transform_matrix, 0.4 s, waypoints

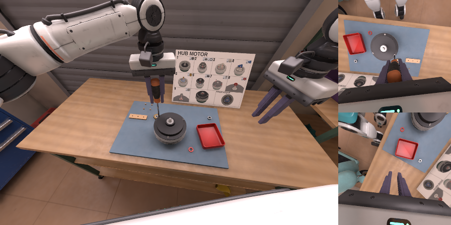R 342 -353 210, 0 1 -100, 100 7 0, 20. L 484 -11 207, 1 0 -100, 3 100 0, 29. Base. Head -8 49. Camera 147 -11 510, 65 -9 -75, -14 -99 0
right matrix: -0.075 0.997 -0.001 0.342 0.997 0.075 0.005 -0.353 0.005 0.000 -1.000 0.210; gripper: 0.020
left matrix: -1.000 0.026 0.007 0.484 0.026 1.000 0.001 -0.011 -0.007 0.001 -1.000 0.207; gripper: 0.029
base: 0.000 0.000 0.000
head: -0.143 0.855

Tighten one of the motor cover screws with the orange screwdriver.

right matrix: -0.075 0.997 0.000 0.342 0.997 0.075 0.005 -0.353 0.005 0.000 -1.000 0.210
left matrix: -0.606 -0.796 0.004 0.483 -0.796 0.606 0.004 -0.010 -0.006 -0.001 -1.000 0.208; gripper: 0.000
